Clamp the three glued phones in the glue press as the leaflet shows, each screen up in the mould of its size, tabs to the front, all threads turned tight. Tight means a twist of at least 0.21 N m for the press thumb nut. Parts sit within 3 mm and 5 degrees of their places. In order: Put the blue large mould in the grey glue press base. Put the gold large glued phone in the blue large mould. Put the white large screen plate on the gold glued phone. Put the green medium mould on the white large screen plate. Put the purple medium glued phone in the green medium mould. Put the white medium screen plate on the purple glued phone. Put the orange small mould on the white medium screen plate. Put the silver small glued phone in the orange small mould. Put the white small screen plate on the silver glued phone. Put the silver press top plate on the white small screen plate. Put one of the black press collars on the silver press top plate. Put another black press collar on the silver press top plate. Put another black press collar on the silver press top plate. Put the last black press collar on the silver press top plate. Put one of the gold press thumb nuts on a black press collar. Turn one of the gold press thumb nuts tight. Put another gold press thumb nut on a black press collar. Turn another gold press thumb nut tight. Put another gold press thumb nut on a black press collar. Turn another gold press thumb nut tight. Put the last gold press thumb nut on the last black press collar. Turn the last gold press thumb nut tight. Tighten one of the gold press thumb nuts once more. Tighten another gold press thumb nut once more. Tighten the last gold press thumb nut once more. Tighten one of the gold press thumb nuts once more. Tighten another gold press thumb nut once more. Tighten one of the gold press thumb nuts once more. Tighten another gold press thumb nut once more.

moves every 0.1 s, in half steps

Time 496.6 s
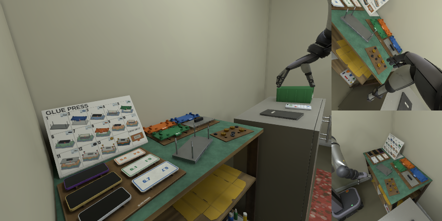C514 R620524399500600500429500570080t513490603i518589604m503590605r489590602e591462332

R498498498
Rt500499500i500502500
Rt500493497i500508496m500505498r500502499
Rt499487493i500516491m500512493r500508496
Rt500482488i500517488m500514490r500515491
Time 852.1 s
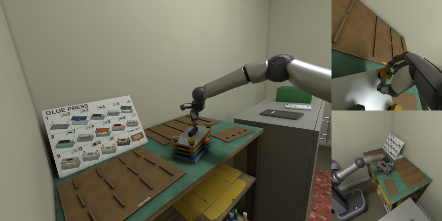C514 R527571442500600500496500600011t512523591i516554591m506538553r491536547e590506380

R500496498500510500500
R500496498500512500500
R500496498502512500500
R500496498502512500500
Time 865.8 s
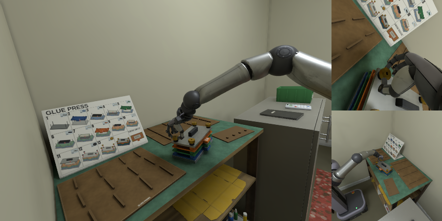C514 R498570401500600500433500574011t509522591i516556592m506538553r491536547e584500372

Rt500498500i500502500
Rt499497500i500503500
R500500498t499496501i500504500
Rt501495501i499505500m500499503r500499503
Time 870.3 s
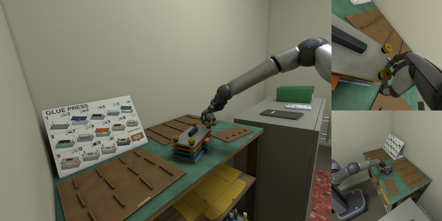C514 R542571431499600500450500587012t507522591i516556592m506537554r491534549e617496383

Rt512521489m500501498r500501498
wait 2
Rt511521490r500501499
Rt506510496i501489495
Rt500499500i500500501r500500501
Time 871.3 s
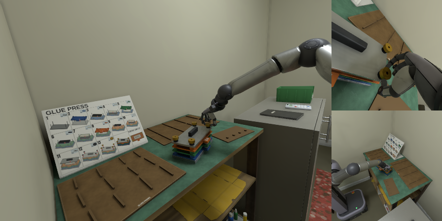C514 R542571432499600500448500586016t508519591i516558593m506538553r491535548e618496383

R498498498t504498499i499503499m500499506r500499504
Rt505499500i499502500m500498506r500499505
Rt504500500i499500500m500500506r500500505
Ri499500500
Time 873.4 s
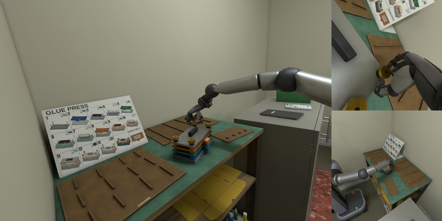C514 R527571443501600500409500542020t514517590i514562592m506536562r491534555e609518393

R498496491500502500500
Ri501495500
R497498495500504500500t501502500i501495500
R498498498500510502500t500501499i500496498
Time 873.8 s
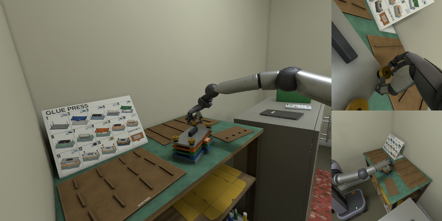C514 R527571443500600500410500543013t514521591i514557592m506536562r491534555e609517392

R499498496502516502500t501509497i502490495m500500498r500500499e504492499
R501498496502522500500t502517493i503484491m500500497r500500498
R501496496500526500500t503519492i504483490
R500496498500528500500t503520491i504480489m500500497r500500498
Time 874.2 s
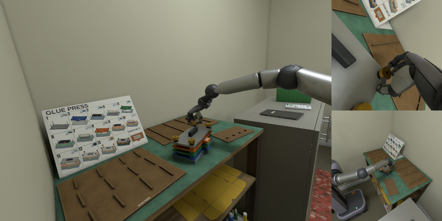C514 R527571443500600500414500552012t512521590i514556591m506536560r491534554e609515392

R500496498500528500500t504521490m500500497r500500498
R500498498500528500500t506521490r500500498
R500498498500528500500m500500497r500500498
R500498498500522500500
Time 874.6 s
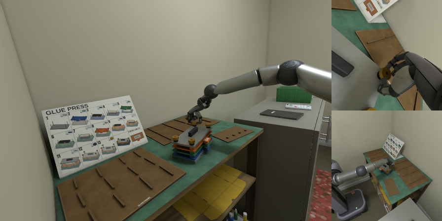C514 R526571442500600500426500567011t510522591i516555592m506536556r491534551e607511390

R500498498500516500500m500500497r500501498
R500498498500512500500
R500498498500512500500
R502498498502510500500t509520489m500501499r500501498
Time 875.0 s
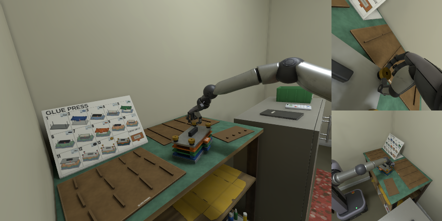C514 R526571442500600500432500573011t509522591i516555592m506536554r491535549e606509388

R502498498500510500500
R502498498500510500500
R500498498500512498500
R500498498500512498500
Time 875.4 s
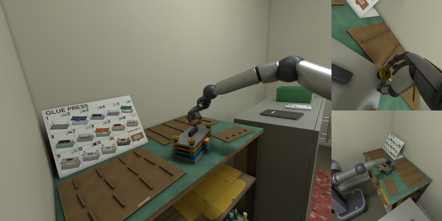C514 R527571443500600500436500577011t512522591i516555592m506537553r491536548e605508387

R500498498500510500500
R500498498500510500500
R500498498500512500500
R501498496500518500500
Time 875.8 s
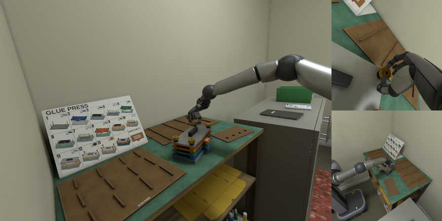C514 R527571443500600500441500580011t512522591i516555592m506537553r491536547e603507386

R501498496500522500500e487492492
R499498496500520500500
R500498498500516500500
R500498498500512500500t508521489m500501500r500500499
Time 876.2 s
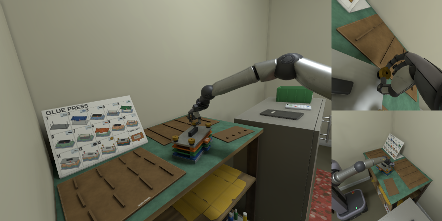C514 R527571442500600500450500587011t511522591i516555592m506537553r491536547e601506385

R500498498500512500500
R500498498500512500500
R501498496500512500500
R501498496500510500500
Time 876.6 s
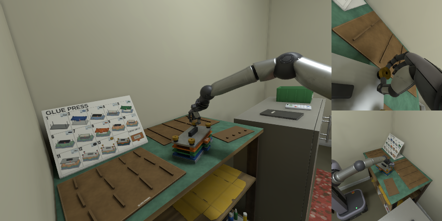C514 R527571442500600500455500589012t511522591i516555592m506538553r491536547e600505384

R501498496500510500500
R501498496500510500500t509521488
R500498498500512500500
R500498498500512498500
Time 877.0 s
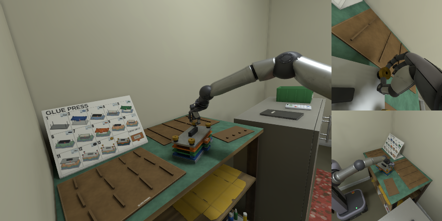C514 R527571442500600500460500592012t512522591i516555592m506538553r491536547e598504383

R499498496500512500500
R499498496500518500500
R499498496500522500500
R499498496500522500500
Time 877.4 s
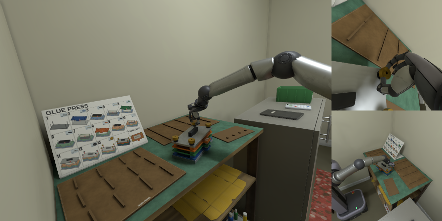C514 R527571442500600500467500594012t512522591i516556592m506538553r491536547e596504382

R499498496500518500500
R501498496500514500500
R501498496500512498500
R501498496500510498500t510521488i503480489
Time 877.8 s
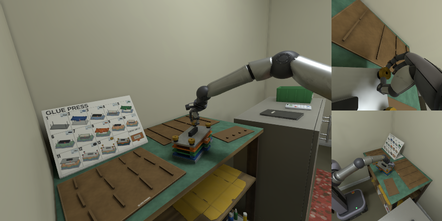C514 R527571442500600500477500597012t512522591i516556592m506538553r491536547e594504381

R501498496500512500500
R500498498500500500500
Ri504481490
hold
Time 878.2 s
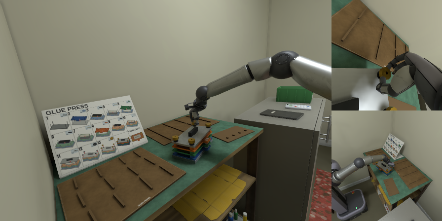C514 R527571442500600500478500597012t514522591i514556592m506538553r491536547e594504381

hold
hold
Rt507518492i503484492
Rt503507497i501493497
Rt500499500i500501500
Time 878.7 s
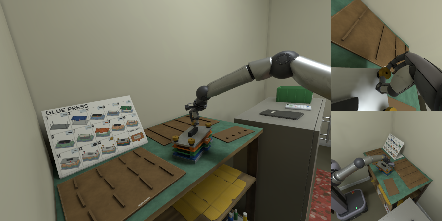C514 R527571442500600500477500597012t514522591i514556592m506538553r491536547e594504381

Rt500498500i500502500
Rt500496500i500504500
Rt499496500i499504500
Rt499495499i499505499m500499504r500499504
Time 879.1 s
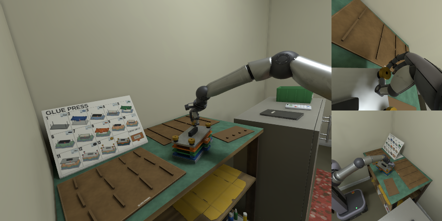C514 R527571442500600500478500598019t513518591i514560592m506538553r491536547e594504381

Rt500498499m500500505
Ri500501499m500500505r500500505
Rt501501500m500500505r500499505
R501496496
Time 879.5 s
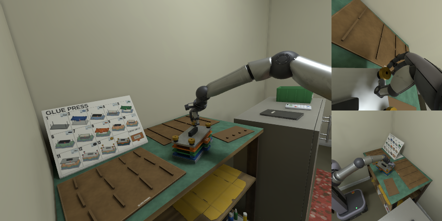C514 R527571442500600500478500598021t514516590i514562591m506537560r491534553e593504381

R499480496500498500500t500501500m500499503r500499503
R496460491500496500500m500499502
R478456467500480500500
R457466437500460500500
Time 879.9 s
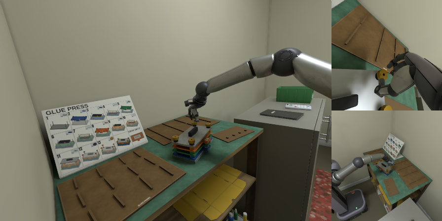C514 R526566441500600500474500597019t514517590i514562591m506536562r491534555e594502380

R439482411500446500500
R431490402502438500500e507488495
R427496397500436500500e502498500
R427498397500436500500e497506504
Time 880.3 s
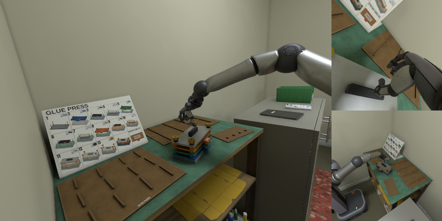C514 R513564422500600500438500579019t514517590i514562591m506536562r491534555e595499379

R427498397500436500500e491514504
R429502399500436500500
R437510411500444502500
R450520428498454502500
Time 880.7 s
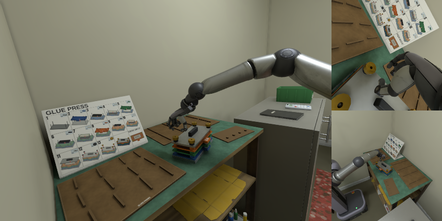C514 R501565406500600501414500551019t514517590i514562591m506536562r491534555e593502379

R470530454500472500500
R486534477500486500500
R495526493
R500514498
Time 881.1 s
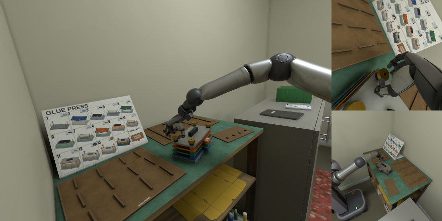C514 R498570402500600500409500543020t514517590i514562591m506536562r491534555e590505380

hold
hold
hold
R501500496500502500500i500497500
R503502494500504500500i501495500
